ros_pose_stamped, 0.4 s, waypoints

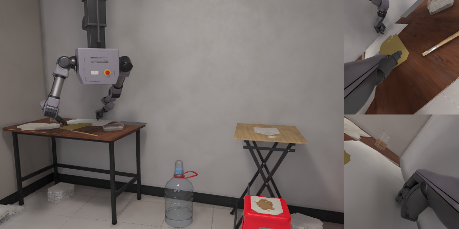R 697 -121 764, 26 17 -95, 80 51 31, 0, tips 21 44 80, 20 39 121, 5 44 74, -11 40 66, -27 38 60. L 353 281 783, -6 8 -100, -61 78 10, 27, tips 54 -104 75, 30 -140 101, 5 -153 102, -20 -145 98, -44 -122 85. Base. Camera -2119 425 1279, 89 -43 -17, -44 -90 0
right_pose: {position: {x: 0.6975, y: -0.1212, z: 0.7640}, orientation: {x: 0.473, y: 0.867, z: 0.139, w: 0.076}}
right_gripper: {position: 0.0000}
right_thumb: {thumb_x: 0.0210, thumb_y: 0.0442, thumb_z: 0.0804}
right_index: {index_x: 0.0198, index_y: 0.0392, index_z: 0.1209}
right_middle: {middle_x: 0.0050, middle_y: 0.0440, middle_z: 0.0741}
right_ring: {ring_x: -0.0113, ring_y: 0.0399, ring_z: 0.0664}
right_little: {little_x: -0.0270, little_y: 0.0376, little_z: 0.0596}
left_pose: {position: {x: 0.3531, y: 0.2809, z: 0.7829}, orientation: {x: 0.326, y: -0.944, z: -0.046, w: 0.015}}
left_gripper: {position: 0.0272}
left_thumb: {thumb_x: 0.0540, thumb_y: -0.1045, thumb_z: 0.0745}
left_index: {index_x: 0.0299, index_y: -0.1404, index_z: 0.1007}
left_middle: {middle_x: 0.0050, middle_y: -0.1530, middle_z: 0.1022}
left_ring: {ring_x: -0.0201, ring_y: -0.1445, ring_z: 0.0975}
left_little: {little_x: -0.0442, little_y: -0.1219, little_z: 0.0854}
base: {forward: 0.0000, left: 0.0000, turn_left: 0.000}

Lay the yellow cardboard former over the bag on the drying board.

right_pose: {position: {x: 0.6941, y: -0.1209, z: 0.7608}, orientation: {x: 0.467, y: 0.870, z: 0.137, w: 0.073}}
right_thumb: {thumb_x: 0.0206, thumb_y: 0.0438, thumb_z: 0.0807}
right_index: {index_x: 0.0198, index_y: 0.0374, index_z: 0.1197}
right_middle: {middle_x: 0.0050, middle_y: 0.0440, middle_z: 0.0740}
right_ring: {ring_x: -0.0112, ring_y: 0.0399, ring_z: 0.0663}
right_little: {little_x: -0.0269, little_y: 0.0376, little_z: 0.0595}
left_pose: {position: {x: 0.3572, y: 0.2736, z: 0.7684}, orientation: {x: 0.326, y: -0.944, z: -0.046, w: 0.015}}
left_gripper: {position: 0.0274}
left_thumb: {thumb_x: 0.0557, thumb_y: -0.1043, thumb_z: 0.0745}
left_index: {index_x: 0.0300, index_y: -0.1432, index_z: 0.0969}
left_middle: {middle_x: 0.0050, middle_y: -0.1531, middle_z: 0.1021}
left_ring: {ring_x: -0.0198, ring_y: -0.1447, ring_z: 0.0974}
left_little: {little_x: -0.0441, little_y: -0.1221, little_z: 0.0853}
base: {forward: 0.0000, left: 0.0004, turn_left: 0.000}
